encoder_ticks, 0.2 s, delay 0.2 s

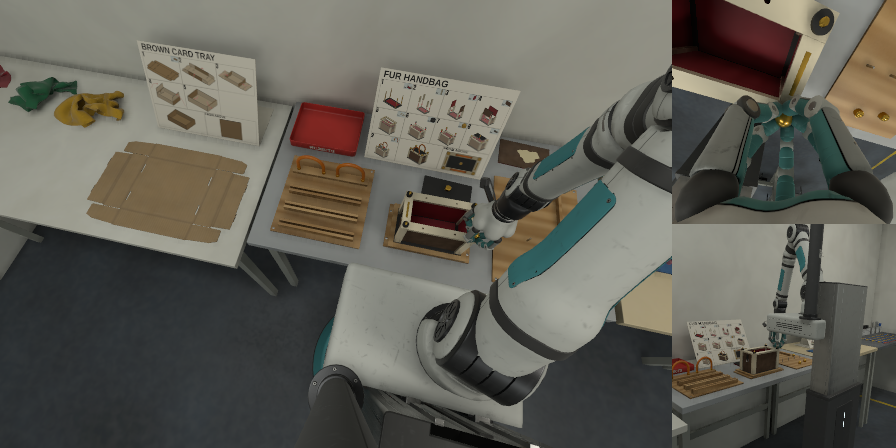R joints 18 26 138 2 16 104, 383 -102 152, 0 1 -100, -55 -83 -1, 15, tips 0 -16 146, 13 -8 145, 12 10 146, -5 14 146, -15 -1 145. Torso joints 874. Base. Camera -2 200 938, 38 9 -92, 24 -97 0
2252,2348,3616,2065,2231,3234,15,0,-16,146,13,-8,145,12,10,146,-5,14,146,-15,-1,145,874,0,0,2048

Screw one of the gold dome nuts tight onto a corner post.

2250,2347,3615,2064,2233,3465,0,0,3,134,-7,7,130,-6,-6,130,1,-13,129,11,-4,130,874,0,0,2048
